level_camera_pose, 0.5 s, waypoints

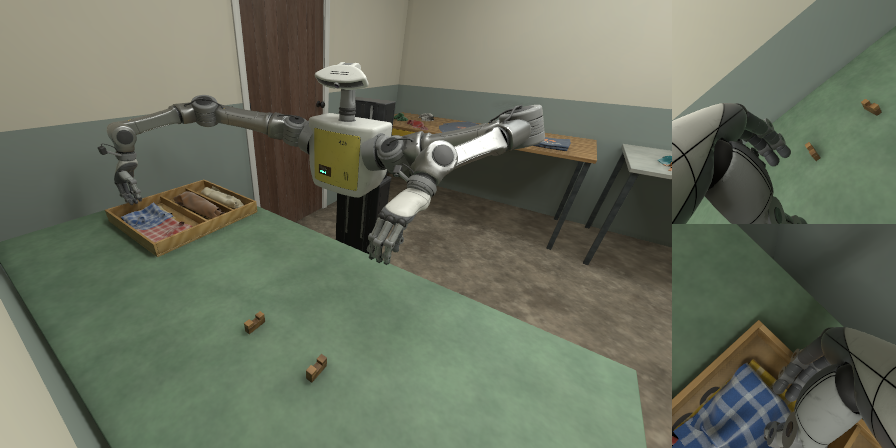R -750 508 1045, 46 82 -33, -76 56 32, 31, tips 15 28 134, 24 74 135, 6 75 135, -11 74 131. L 125 386 563, -13 98 -16, 64 20 74, 64, tips 12 -11 134, 25 -91 135, 7 -91 135, -12 -91 131. Base. Camera 1410, 1 50 87, 100 -3 0
R312627511546582467424556532031t500500500i500500500m500500500r500500500 L531597391487598484564520574064t500500500i500500500m500500500r500500500 B500500500

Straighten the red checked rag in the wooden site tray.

R314619510532592477420539546030
